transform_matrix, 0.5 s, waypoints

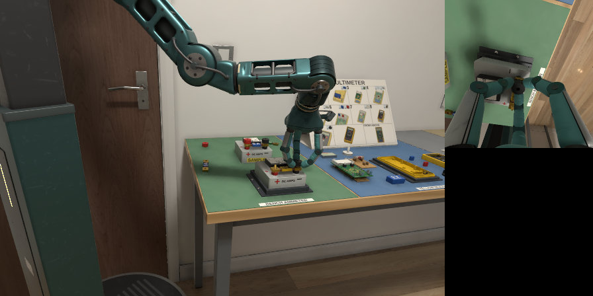R 366 -400 84, 0 0 -100, -83 -56 0, 19, tips 0 -19 152, 15 9 151, -15 9 152. Base. Camera -276 -637 352, 74 58 -34, 62 -78 3
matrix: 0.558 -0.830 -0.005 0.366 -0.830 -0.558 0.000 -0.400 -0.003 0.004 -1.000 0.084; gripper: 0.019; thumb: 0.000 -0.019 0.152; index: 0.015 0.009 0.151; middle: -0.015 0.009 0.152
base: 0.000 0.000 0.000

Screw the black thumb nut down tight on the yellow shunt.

matrix: -0.474 -0.880 0.000 0.367 -0.880 0.474 0.004 -0.400 -0.004 0.002 -1.000 0.084; gripper: 0.004; thumb: 0.000 -0.015 0.150; index: 0.010 0.005 0.149; middle: -0.009 0.005 0.149
